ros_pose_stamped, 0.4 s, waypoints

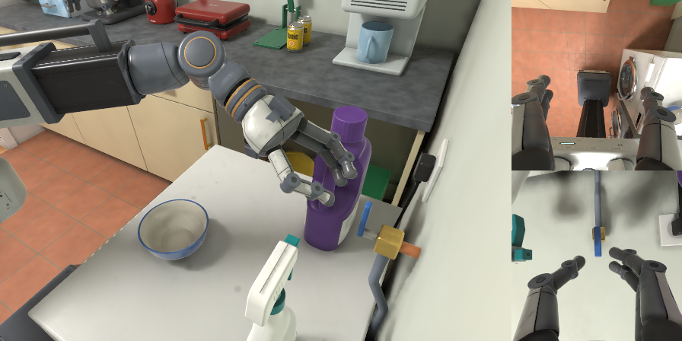R 303 -821 276, -10 -87 -49, 99 -11 0, 34, tips 0 -25 146, 12 26 147, -12 26 147. L 581 -15 343, 0 0 -100, 0 -100 0, 126, tips 0 75 145, 12 -74 147, -12 -74 147. Camera -17 -896 574, 64 40 -65, 50 -86 -3
right_pose: {position: {x: 0.3033, y: -0.8208, z: 0.2757}, orientation: {x: 0.642, y: 0.576, z: -0.377, w: 0.338}}
right_gripper: {position: 0.0340}
right_thumb: {thumb_x: 0.0000, thumb_y: -0.0255, thumb_z: 0.1456}
right_index: {index_x: 0.0115, index_y: 0.0256, index_z: 0.1468}
right_middle: {middle_x: -0.0115, middle_y: 0.0256, middle_z: 0.1468}
left_pose: {position: {x: 0.5807, y: -0.0148, z: 0.3431}, orientation: {x: -1.000, y: 0.000, z: 0.001, w: 0.001}}
left_gripper: {position: 0.1261}
left_thumb: {thumb_x: 0.0000, thumb_y: 0.0752, thumb_z: 0.1454}
left_index: {index_x: 0.0115, index_y: -0.0741, index_z: 0.1465}
left_middle: {middle_x: -0.0115, middle_y: -0.0741, middle_z: 0.1465}

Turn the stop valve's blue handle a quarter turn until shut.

right_pose: {position: {x: 0.2987, y: -0.8631, z: 0.2493}, orientation: {x: 0.628, y: 0.562, z: -0.400, w: 0.360}}
right_gripper: {position: 0.0295}
right_thumb: {thumb_x: 0.0000, thumb_y: -0.0236, thumb_z: 0.1456}
right_index: {index_x: 0.0115, index_y: 0.0238, index_z: 0.1470}
right_middle: {middle_x: -0.0115, middle_y: 0.0238, middle_z: 0.1470}
left_pose: {position: {x: 0.5808, y: -0.0148, z: 0.3431}, orientation: {x: -1.000, y: 0.000, z: 0.000, w: 0.000}}
